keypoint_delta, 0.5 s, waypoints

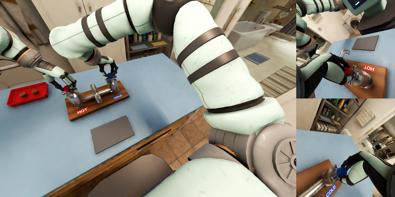R -158 323 380, 0 100 0, 64 0 77, 19, tips 10 23 104, 20 55 105, 5 55 105. L -309 324 283, 0 100 0, -100 0 -3, 15, tips 23 -26 103, 21 -56 105, 3 -53 105. Base. Camera 466, 7 79 61, 100 -8 0

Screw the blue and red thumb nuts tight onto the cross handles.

R500499500493500490507500511t501492500i500507500m500507500 L500500500487499498512499499t498508501i500493500m500491500 B500500500
